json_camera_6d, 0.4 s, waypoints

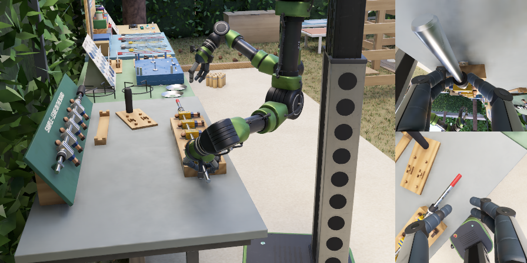R -10 -234 2154, -33 84 44, 58 -19 79, 33, tips 0 -26 145, 12 24 147, -12 25 146. L 15 114 1532, 7 48 88, -99 -3 10, 18, tips 0 18 145, 12 -16 145, -12 -18 146. Base. Camera 1514, -3 -94 -35
{"right": {"position": [-0.010, -0.234, 2.154], "rotation": [-0.742, -0.517, 0.428, 0.585, -0.186, 0.789], "gripper": 0.033, "thumb": [0.000, -0.026, 0.145], "index": [0.012, 0.024, 0.147], "middle": [-0.012, 0.025, 0.146]}, "left": {"position": [0.015, 0.114, 1.532], "rotation": [-0.072, 0.879, -0.471, -0.995, -0.031, 0.096], "gripper": 0.018, "thumb": [0.000, 0.018, 0.145], "index": [0.012, -0.016, 0.145], "middle": [-0.012, -0.018, 0.146]}, "base": [0.000, 0.000, 0.000]}

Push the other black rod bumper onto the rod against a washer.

{"right": {"position": [-0.010, -0.234, 2.154], "rotation": [-0.742, -0.516, 0.428, 0.585, -0.186, 0.790], "gripper": 0.033, "thumb": [0.000, -0.025, 0.145], "index": [0.012, 0.024, 0.147], "middle": [-0.012, 0.025, 0.146]}, "left": {"position": [0.015, 0.113, 1.534], "rotation": [-0.072, 0.880, -0.469, -0.995, -0.031, 0.095], "gripper": 0.021, "thumb": [0.000, 0.020, 0.145], "index": [0.012, -0.018, 0.145], "middle": [-0.012, -0.019, 0.146]}, "base": [0.000, 0.000, 0.000]}
